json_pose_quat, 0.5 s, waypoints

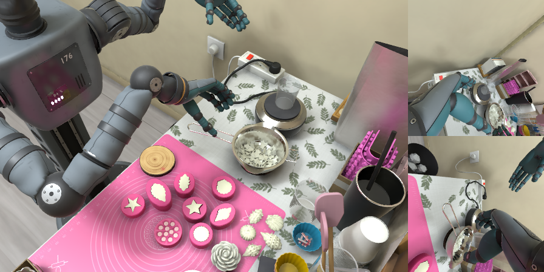R 402 193 143, 66 18 -73, -38 92 -12, 75, tips 15 2 125, 21 92 125, 4 92 125, -12 93 122, -28 94 107. L 281 393 255, 80 -46 -39, -33 -88 35, 96, tips 15 12 123, 21 -106 124, 4 -106 125, -13 -107 122, -28 -104 102. Camera 688 -220 729, -38 48 -79, 78 62 0
{"right": {"position": [0.402, 0.193, 0.143], "rotation": [0.369, -0.203, 0.907, 0.017], "gripper": 0.075, "thumb": [0.015, 0.002, 0.125], "index": [0.021, 0.092, 0.125], "middle": [0.004, 0.092, 0.125], "ring": [-0.012, 0.093, 0.122], "little": [-0.028, 0.094, 0.107]}, "left": {"position": [0.281, 0.393, 0.255], "rotation": [0.243, 0.833, -0.055, 0.494], "gripper": 0.096, "thumb": [0.015, 0.012, 0.123], "index": [0.021, -0.106, 0.124], "middle": [0.004, -0.106, 0.125], "ring": [-0.013, -0.107, 0.122], "little": [-0.028, -0.104, 0.102]}}

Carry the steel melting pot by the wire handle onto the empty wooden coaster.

{"right": {"position": [0.399, 0.200, 0.118], "rotation": [0.401, -0.240, 0.884, -0.010], "index": [0.021, 0.093, 0.126], "ring": [-0.013, 0.093, 0.122], "little": [-0.028, 0.095, 0.108]}, "left": {"position": [0.282, 0.393, 0.255], "rotation": [0.243, 0.833, -0.056, 0.495]}}
